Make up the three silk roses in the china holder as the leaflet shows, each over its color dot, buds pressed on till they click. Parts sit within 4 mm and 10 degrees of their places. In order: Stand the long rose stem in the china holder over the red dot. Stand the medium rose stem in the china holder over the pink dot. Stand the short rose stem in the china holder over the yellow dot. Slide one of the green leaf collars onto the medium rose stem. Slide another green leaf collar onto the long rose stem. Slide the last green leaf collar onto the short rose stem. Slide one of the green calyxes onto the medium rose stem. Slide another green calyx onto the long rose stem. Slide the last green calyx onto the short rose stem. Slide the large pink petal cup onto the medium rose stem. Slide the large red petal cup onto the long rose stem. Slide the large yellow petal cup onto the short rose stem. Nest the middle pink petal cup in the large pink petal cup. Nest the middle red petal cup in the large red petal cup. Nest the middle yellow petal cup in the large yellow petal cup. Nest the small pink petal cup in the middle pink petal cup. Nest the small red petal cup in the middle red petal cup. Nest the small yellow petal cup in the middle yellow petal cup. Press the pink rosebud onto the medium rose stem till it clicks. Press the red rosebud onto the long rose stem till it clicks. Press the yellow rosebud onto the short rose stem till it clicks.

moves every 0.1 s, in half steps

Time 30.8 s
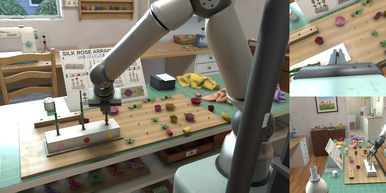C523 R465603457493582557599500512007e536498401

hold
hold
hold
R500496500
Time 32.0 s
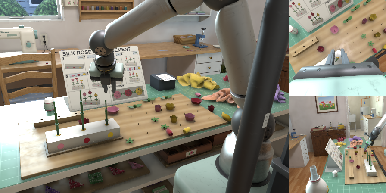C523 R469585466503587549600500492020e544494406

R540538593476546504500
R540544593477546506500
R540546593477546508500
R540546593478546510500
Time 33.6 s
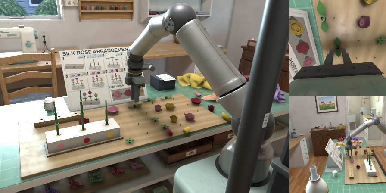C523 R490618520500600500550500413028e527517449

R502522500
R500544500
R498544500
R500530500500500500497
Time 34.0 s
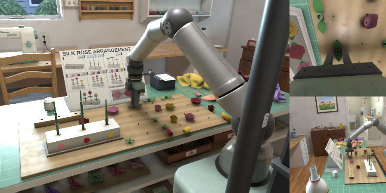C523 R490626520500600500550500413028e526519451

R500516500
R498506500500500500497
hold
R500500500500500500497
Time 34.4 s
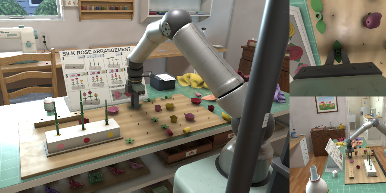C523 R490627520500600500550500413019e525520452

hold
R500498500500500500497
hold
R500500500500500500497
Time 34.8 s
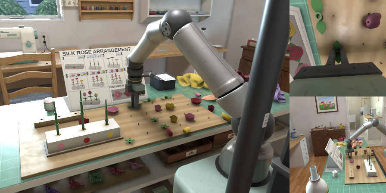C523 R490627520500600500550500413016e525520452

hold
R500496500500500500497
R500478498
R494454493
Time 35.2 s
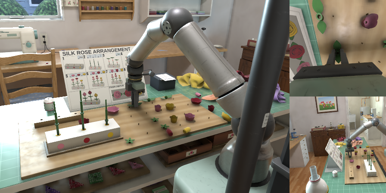C523 R490624520500600500550500413016e525519451

R472440478
R449436459
R430440443
R422448433500502500500
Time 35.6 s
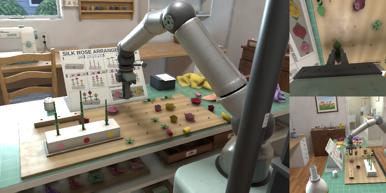C523 R478610510500600501549500413016e525514443

R417454430
R416458428
R415458424498502500500
R421460421
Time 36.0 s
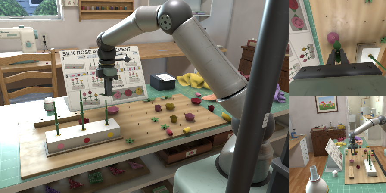C523 R459601493500600500548500412016e521513434

R426460417
R429458415500502500500
R435458411
R440460406
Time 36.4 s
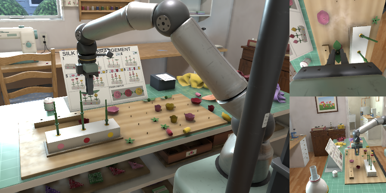C523 R444591474500600500547500412016e517513425

R445460402
R449460401500502500500
R453460402
R456464404
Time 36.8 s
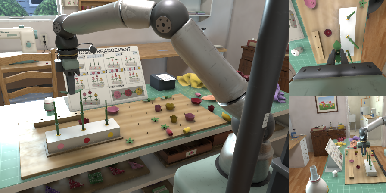C523 R433582452500600500546500411016e515513416

R459470409
R461478417
R472490437500502500500
R482502459
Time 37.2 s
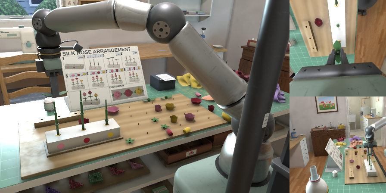C523 R426579436500600501546500411016e512515409

R491504482
hold
hold
R500500500
R500502500
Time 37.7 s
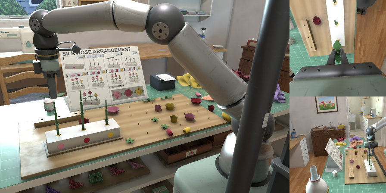C523 R425579434500600500546500411016e512516409

R500510498500498500500
R501520498
R502522500500498500500
R500520500
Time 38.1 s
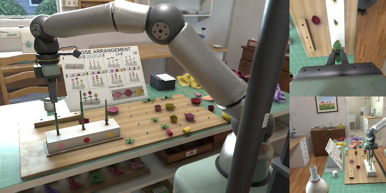C523 R425583434500600500547500412016e512516408

R500524500
R500532500
R500536500
R500536500
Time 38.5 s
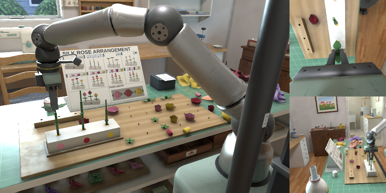C523 R425590434500600500547500412016e511517408

R500530500
R500522500
hold
R500502500
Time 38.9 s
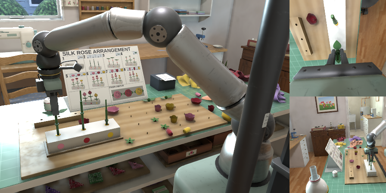C523 R425594434500600500547500412016e510518408

hold
hold
R500516500
R500534500
R500540500
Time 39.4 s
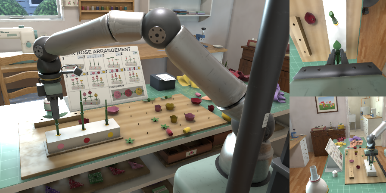C523 R425599434500600500547500412016e509518408

R500536500
R500526500
R500514502
R500504502
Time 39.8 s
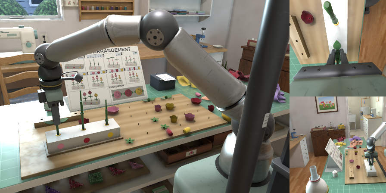C523 R425603434500600500547500412016e508520408

R500502500500500500512
hold
hold
hold
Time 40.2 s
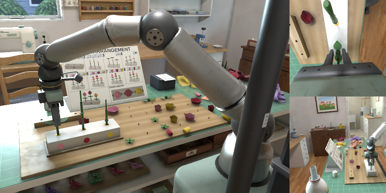C523 R425604434500600500547500412028e508520408

R500494500
R500468500
R500438500
R500416500
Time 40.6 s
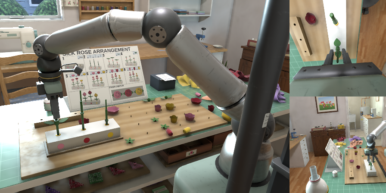C523 R425594434500600500547500412028e510518408

R500408502
R506420509
R515444519
R536474547
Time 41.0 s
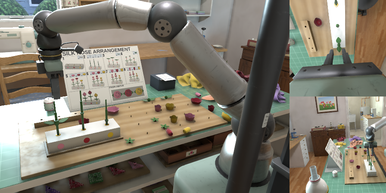C523 R428579437500600500547500412028e513515409

R558496576
R571512594
R576522597
R578530598
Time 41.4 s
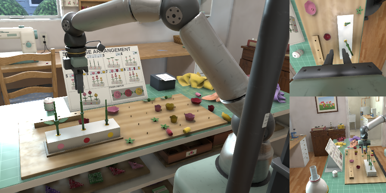C523 R441582455500600500547500412028e521508415

R576532599
R576532597
R576532597
R576532597
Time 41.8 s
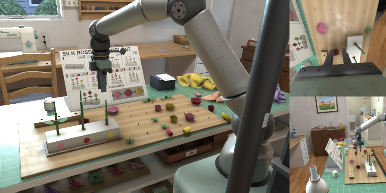C523 R460590480500600500547500412028e527505423

R576532597
R576532597500498500500
R576534597
R576534597
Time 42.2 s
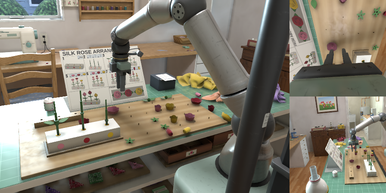C523 R477597501500600500548500412028e530507433

R576534597
R574532597e500524551
R573532593e501528553
R570534590e508528558
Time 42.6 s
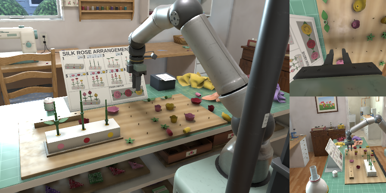C523 R493604522500600500548500412028e531512445

R566536584
R561540578
R554544569
R539546548
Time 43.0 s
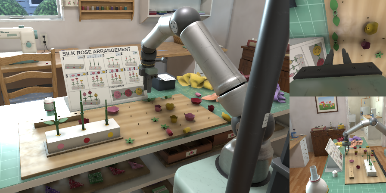C523 R506614538500600500548500412028e533519458

R522542530
R510524514
hold
hold
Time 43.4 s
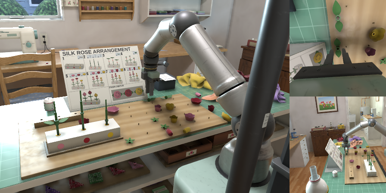C523 R508618541500600500548500412028e533522462

R500500500
R500504500
R498522499500498500500
R496542499
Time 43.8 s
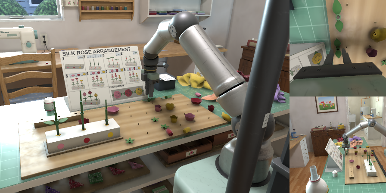C523 R508621541500600500548500413028e533523463

R498544500
R500532500500500500497
R500516498
R500506498500500500497
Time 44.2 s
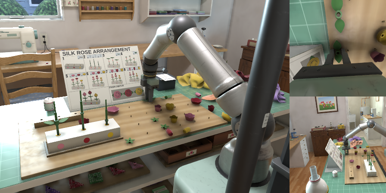C523 R508627541500600500548500413022e531526465

hold
R500500500500500500497
hold
R500500502500500500497
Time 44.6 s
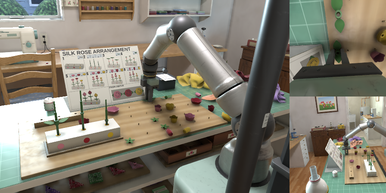C523 R508627541500600500549500413016e531526465

hold
R500500500500500500497
hold
R500496498
R500474498
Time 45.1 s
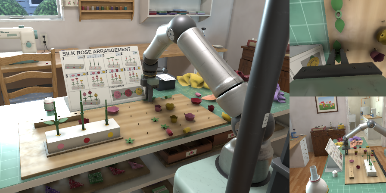C523 R508626541500600500549500413016e531526465

R494450491500500500497
R477434465
R460428438
R447430418
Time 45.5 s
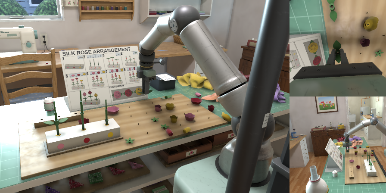C523 R501612531500600500549500413016e532518456

R440438410500502500500
R437444404
R436448400
R436450400
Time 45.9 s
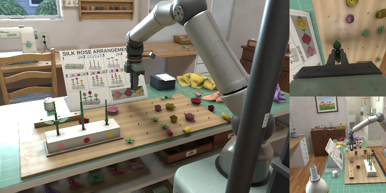C523 R487599510500600501548501412016e532508440

R437448402
R437448402
R436450400500502498500
R434450401
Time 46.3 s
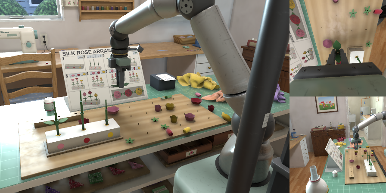C523 R473588488500600501547500412016e534502427

R435450403
R437448404
R437450402498502500500
R437452404
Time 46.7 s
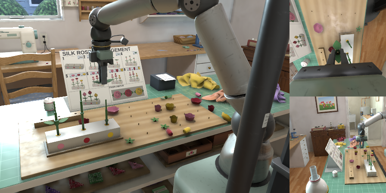C523 R459577466500600500546500411016e534500418

R440458406
R443468411
R447478420
R461498442
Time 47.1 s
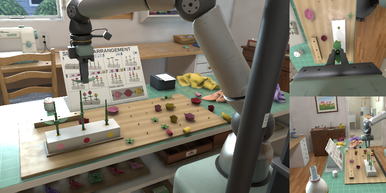C523 R447570448500600500546500411016e530502412

R477516465
R488516484
hold
hold
hold
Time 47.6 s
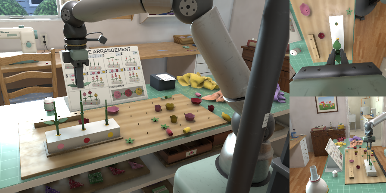C523 R445573444500600500546500411016e528503411

hold
R502510500500502500500
R502520500
R500524500
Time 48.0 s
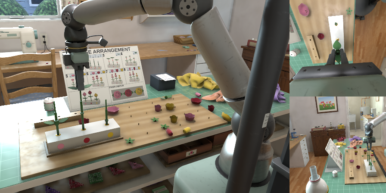C523 R445576444500600500545500411016e528503411

R500522500
R500524500
R500530500
R500536500
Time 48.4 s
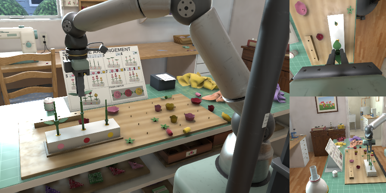C523 R445582444500600500545500411016e527504411

R500536500
R500528500
R500520500
R500512500
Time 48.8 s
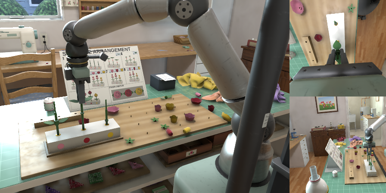C523 R445588444500600500545500411016e526505411

hold
hold
hold
R500516500
R500534500
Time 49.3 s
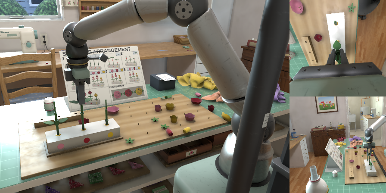C523 R445589444500600500545500411016e525505411

R500540500
R500536500
R500524500
R500514500
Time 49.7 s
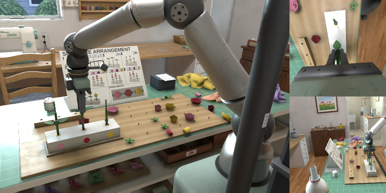C523 R445597444500600500545500411016e523506411

hold
R500502500500500500512
hold
hold
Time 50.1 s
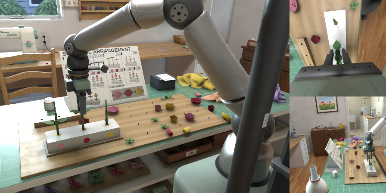C523 R445597444500600500545500411028e523507411

hold
R500494500
R500470500
R500440500
R500420498
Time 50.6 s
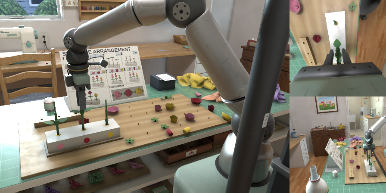C523 R445591444500600500545500411028e525505411

R500412500
R503422505
R512442514
R531470540500500502500
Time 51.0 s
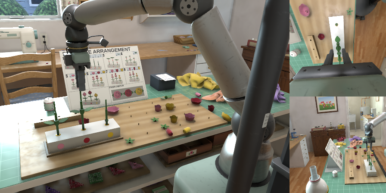C523 R446574446500600500545500411028e529502411

R551492566499498502500
R566510583497498503500
R571524587499498502500
R574530591499496502500e524490521
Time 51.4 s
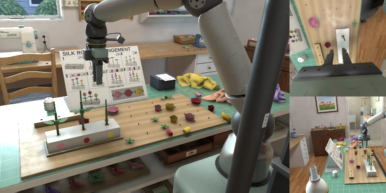C523 R460576462498600499546500411028e536499417

R574532591499496502500
R572536591499498502500
R574536591499498502500
R572536589499498502500
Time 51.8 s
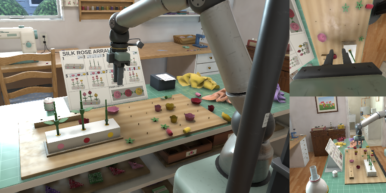C523 R476583483496600497549500413028e540498423

R572534589499498502500
R574536591499498502500
R574536591499498504500
R572534589
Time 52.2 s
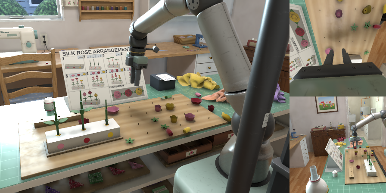C523 R492591503493600496550500413028e540501433

R572534589500498502500
R572536589499496502500
R572536591499496502500
R572536589499498502500
